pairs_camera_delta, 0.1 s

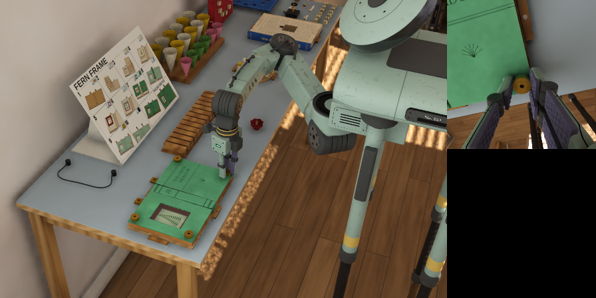R 8 63 1774, -2 78 63, 60 -50 63, 22. Base. Camera 1220, 1 -77 -63

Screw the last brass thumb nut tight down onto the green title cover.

position x=+1 y=+0 z=+0 rotation rx=-0.4 ry=+22.9 rz=+18.7 grip=-22
